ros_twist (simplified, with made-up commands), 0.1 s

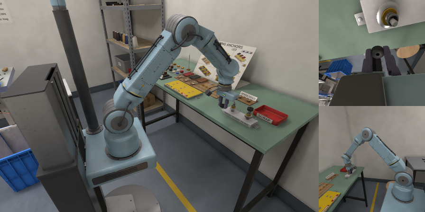R 595 14 916, 0 0 -100, 20 -98 0, 24. Base. Camera 24 -607 1386, 29 81 -52, 93 -36 -3

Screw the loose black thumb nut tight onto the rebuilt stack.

twist: {linear: {x: 0.100, y: -0.020, z: 0.144}, angular: {x: 0.00, y: 0.00, z: 0.00}}
gripper: {position: 0.018}
cmd_vel: {linear: {x: 0.000, y: 0.000}, angular: {z: 0.00}}
